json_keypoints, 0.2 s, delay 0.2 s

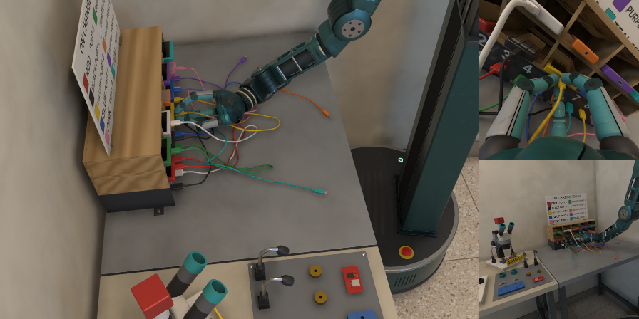R 580 199 90, 96 29 -2, 29 -95 11, 3, tips 0 -9 152, 10 6 152, -8 5 152. Base. Camera 245 1081 1058, 13 -61 -78, -99 -14 -6
{"arm": {"points": [464.6, 164.5, 92.6, 576.1, 210.0, 88.6, 582.9, 187.7, 91.1], "thumb": [0.0, -9.0, 151.7], "index": [10.3, 5.9, 152.4], "middle": [-8.0, 4.6, 151.7]}, "base": [0.0, 0.0, 0.000]}

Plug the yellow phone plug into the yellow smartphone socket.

{"arm": {"points": [469.8, 165.1, 93.7, 581.9, 208.9, 90.0, 587.6, 189.9, 92.1], "thumb": [0.0, -7.5, 151.3], "index": [1.0, 0.2, 147.8], "middle": [3.5, -1.9, 145.7]}, "base": [0.1, 0.0, 0.000]}
